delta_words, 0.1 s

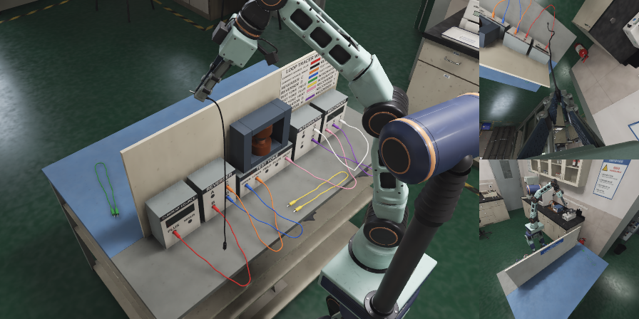R -85 554 794, -54 84 0, 0 0 -100, 11. Base. Camera 2096, 0 70 71, 100 0 0

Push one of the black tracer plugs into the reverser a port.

R right 1 close 6 B501512500
